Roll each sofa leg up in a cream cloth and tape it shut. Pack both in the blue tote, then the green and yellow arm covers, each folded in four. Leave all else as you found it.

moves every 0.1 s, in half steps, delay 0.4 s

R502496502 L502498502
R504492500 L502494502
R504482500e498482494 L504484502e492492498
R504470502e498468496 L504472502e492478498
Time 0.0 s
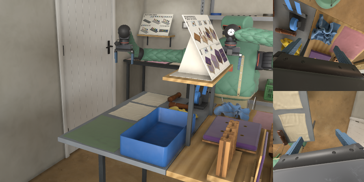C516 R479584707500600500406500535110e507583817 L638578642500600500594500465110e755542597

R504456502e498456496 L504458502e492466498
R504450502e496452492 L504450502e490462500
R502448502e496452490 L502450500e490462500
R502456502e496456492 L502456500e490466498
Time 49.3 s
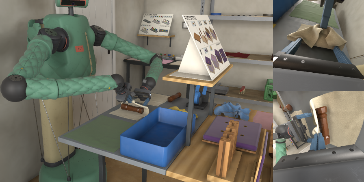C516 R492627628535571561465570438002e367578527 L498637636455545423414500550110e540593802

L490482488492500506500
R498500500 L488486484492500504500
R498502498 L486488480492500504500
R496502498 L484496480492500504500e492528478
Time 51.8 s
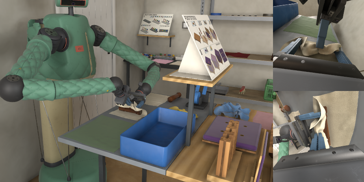C516 R491631625535571561465570438002e364578527 L488633620452526416413500550110e535608790

R492518490
R494516492500500500520
hold
hold
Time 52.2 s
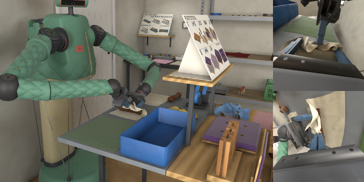C516 R488633620535571561465571438002e359577526 L488633620452526416413500550110e535608790

R500498504
hold
hold
hold
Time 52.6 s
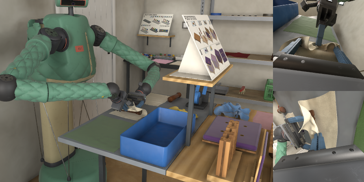C516 R487637618535571561465571438010e357578527 L488633620452526416413500550110e535608790

R490494488496500500500
R482490474494500502500
R476484464492500506500
R475480460490500506500
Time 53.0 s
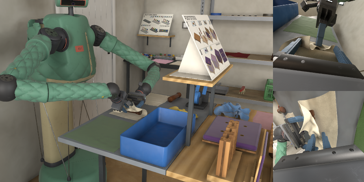C516 R487637618535571561465571438022e357578527 L488633620452526416413500550110e535608790

R475474458488500506500
R473468458488500508500e482466494
R471462458488500508500
R471460460488500508500
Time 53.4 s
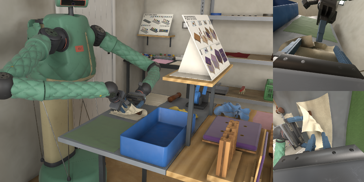C516 R484636614534573559464568437022e353575526 L488633620452526416413500550110e535608790

R474462466488500508500
R478462466488500506500
R482466474490500506500
R484472480492500506500
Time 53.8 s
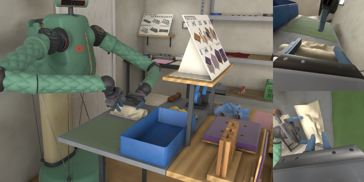C516 R478629603530580552460560430022e347567525 L488633620452526416413500550110e535608790

R492482490
hold
hold
hold
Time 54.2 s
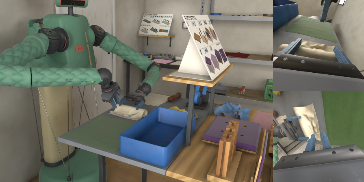C516 R473622595526585545458552426022e342562525 L488633620452526416413500550110e535608790

L492494492
L484492480
R498498502 L480496472
L480502472
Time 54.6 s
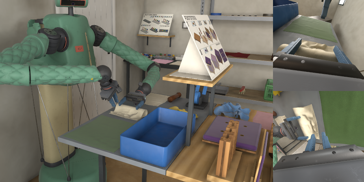C516 R472620594525587543457550425022e341561525 L488633620452526416413500550110e535608790

L486506482
L492508492
L498510500
L500508504
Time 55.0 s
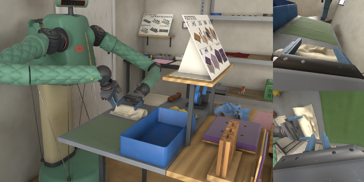C516 R472620594525587543457550425022e341561525 L485633615452526416413500550110e536608785

L504502510
L508496518
L512494524
L514494528
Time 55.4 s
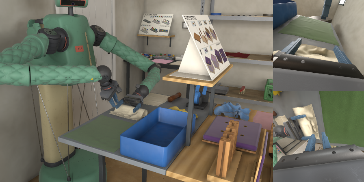C516 R472620594525587543457550425022e341561525 L484635613452526416413500550110e536609782

L514494530
L516494532
L518492532
L518492534e492500530
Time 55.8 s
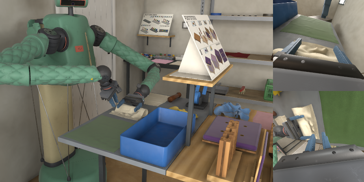C516 R472620594525587543457550425022e341561525 L486635617452526416413500550110e535609786

L518492534
L516492532
L516494530
L514494528
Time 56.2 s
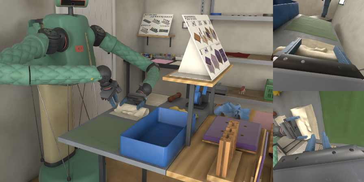C516 R472620594525587543457550425022e341561525 L490634623452526416413500550110e534610793

L512494524
L510494520
hold
hold
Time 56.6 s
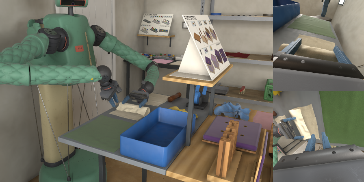C516 R472620594525587543457550425022e341560525 L493633630452526416413500550110e532609800

hold
hold
hold
hold
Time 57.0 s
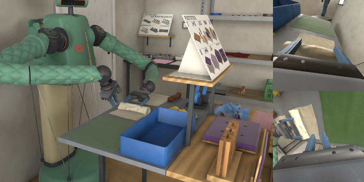C516 R472620594525587543457550425022e341560525 L495632633452526416413500550110e531608804

hold
L496500496
L490502488
L486502482
L486502480
L486502478
L484502476
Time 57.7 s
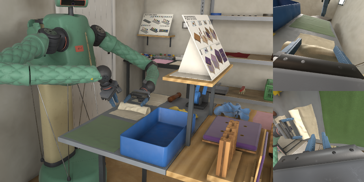C516 R472620594525587543457550425022e341560525 L495632632452526416413500550110e531609804

L482502474
L484502476
L484502476
L482502474
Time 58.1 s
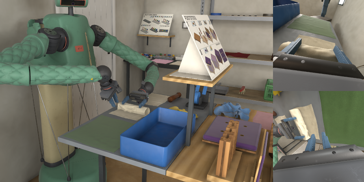C516 R472620594525587543457550425022e341560525 L493633628452525416413500550110e532609799

L482502474e509500460
L482502476
L484502478
L486502480
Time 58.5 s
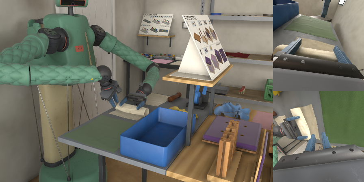C516 R472620594525587543457550425022e341560525 L489634621452526416413500550110e534610792

L486500482
L488500484
L492500492
hold
